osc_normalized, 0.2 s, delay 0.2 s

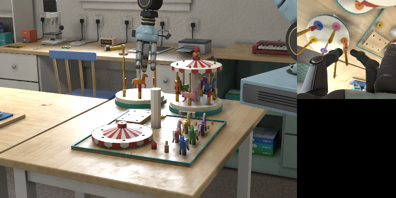R 804 39 183, 0 14 -99, -75 66 9, 21, tips 0 -23 176, 30 121 160, 0 21 178, -30 124 158. Base. Camera -646 1410 575, 70 -67 -26, -70 -72 -1

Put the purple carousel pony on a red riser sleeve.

[-0.268, 0.026, 0.034, 0.039, -0.015, 0.207, 0.71, 0.000, 0.000, 0.000, 0.000, -0.010, 0.009, 0.000, 0.000, 0.000, 0.000, 0.000, 0.000, 0.000, 0.000, 0.000]
